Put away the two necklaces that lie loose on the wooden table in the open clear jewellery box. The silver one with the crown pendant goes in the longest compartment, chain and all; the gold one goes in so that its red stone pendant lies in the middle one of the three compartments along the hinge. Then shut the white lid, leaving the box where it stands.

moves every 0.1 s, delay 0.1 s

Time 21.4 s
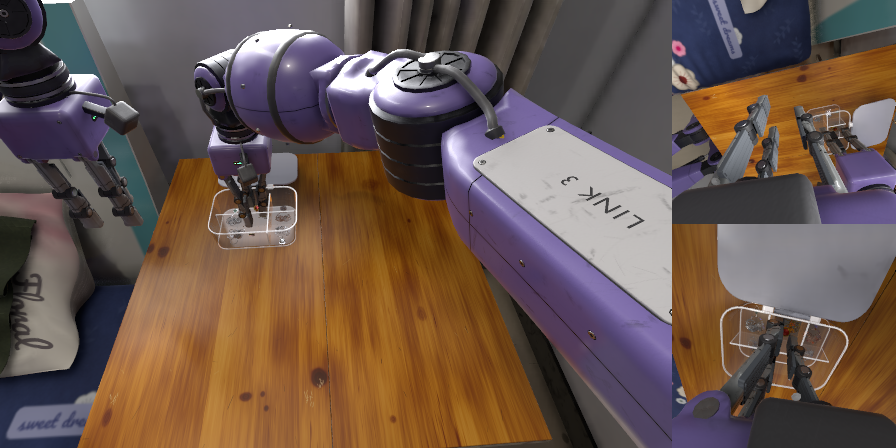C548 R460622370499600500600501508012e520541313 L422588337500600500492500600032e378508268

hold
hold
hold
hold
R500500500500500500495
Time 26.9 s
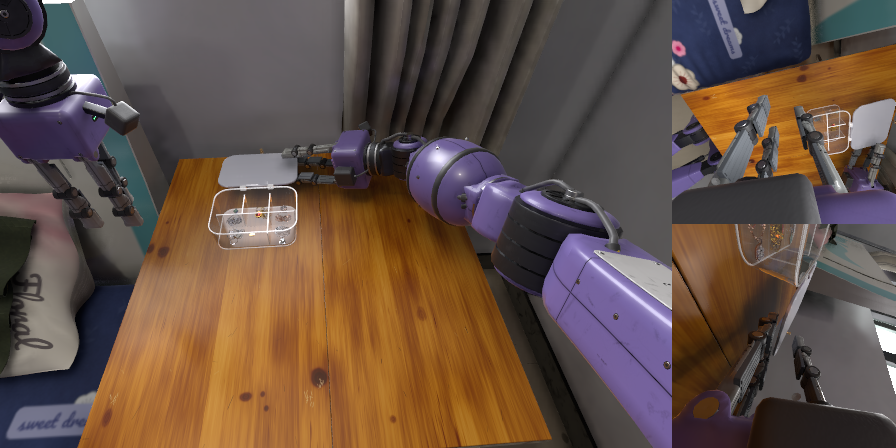C548 R476620402408527529473404503030e555572308 L422588337500600500492500600032e378509268

R499487498516492494500
R500485496520490494500
R500485495521489494500
R500485493521489494500
R500486491521489495500
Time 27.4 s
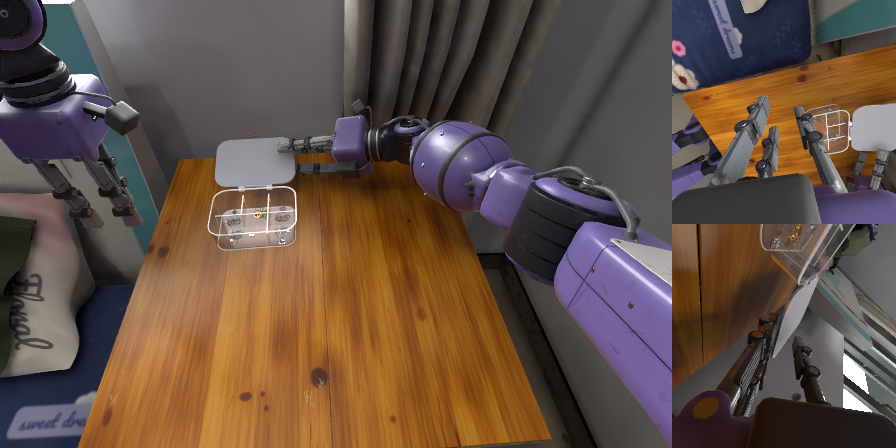C548 R476612400407528523465413465030e557569309 L422588337500600500492500600032e377509268

R501487490521489495500
R501488488522488495500
R502489487522488496500e514495500
R501490487522489497500
R501489488522490497500
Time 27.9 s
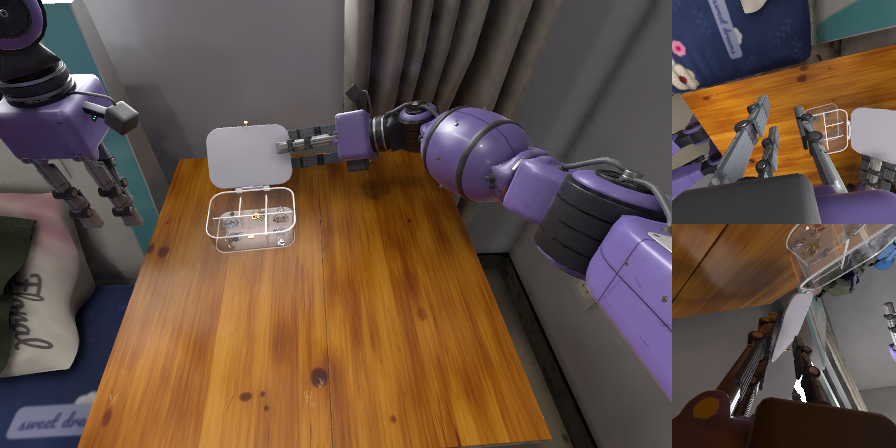C548 R477605394405529514470440426030e565566309 L422588337500600500492500600032e377508268

R502490488522490497500
R502490489522490497500
R503491490522490497500
R502492489522490498500
R502493488522490498500
